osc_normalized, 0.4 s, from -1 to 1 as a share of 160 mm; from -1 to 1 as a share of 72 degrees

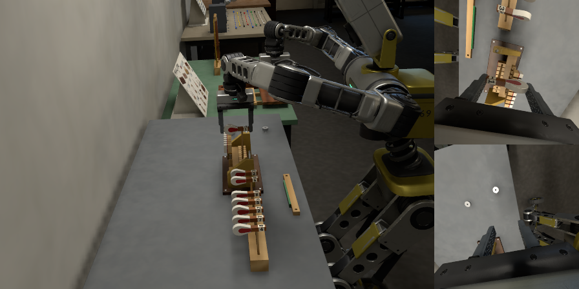R 330 -325 1002, 0 0 -100, -100 -6 0, 48. L 465 17 978, 0 0 -100, 100 6 0, 79. Base. Camera 404 1253 1522, 9 -90 -43, -100 -7 -6

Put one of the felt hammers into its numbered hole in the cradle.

[0.000, 0.000, 0.000, 0.000, 0.000, 0.000, 0.13, 0.007, 0.001, -0.067, 0.000, 0.000, 0.000, -0.22, 0.000, 0.000, 0.000]
